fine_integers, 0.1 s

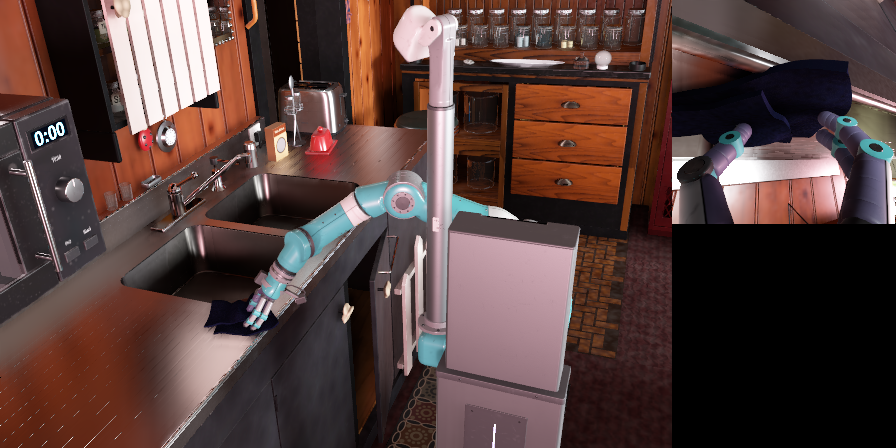R -151 588 930, -33 54 -78, -86 -51 2, 58, tips 0 -36 122, 10 36 123, -10 35 123. Camera -1278 -195 1839, 81 38 -45, 40 -91 -7
-15137,58751,93035,-23393,13369,8440,5756,0,-3631,12212,967,3591,12279,-967,3539,12315

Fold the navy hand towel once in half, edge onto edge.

-15636,58814,92912,-23412,13364,8444,5901,0,-3629,12250,967,3882,12287,-967,3574,12317
